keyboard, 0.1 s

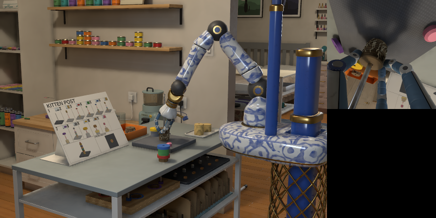R -11 535 2241, -34 89 29, -66 0 -75, 37, tips 0 -57 150, 10 6 147, -9 6 147. Base. Camera 620, 0 19 98, 100 0 0

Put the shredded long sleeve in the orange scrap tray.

> r14 w1 x15 middle -1 -2 0
